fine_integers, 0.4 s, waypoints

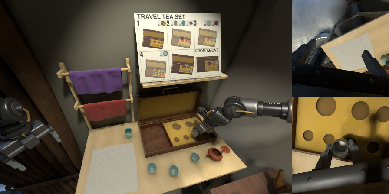R 486 -441 98, 35 14 -93, 36 -93 0, 39. L 447 317 261, 0 0 -100, 75 -66 0, 110. Base. Head -14 35. Camera 135 -22 680, 79 -20 -58, -25 -97 0
48586,-44148,9818,-29641,-5465,-5729,3892,44746,31725,26111,-28593,-12950,-71,11000,0,0,0,-2491,6186

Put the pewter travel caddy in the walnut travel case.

55408,-52604,8980,-29677,-5429,-5761,3604,44733,31709,26115,-28590,-12948,-70,11000,-1,-1,0,-2483,6184
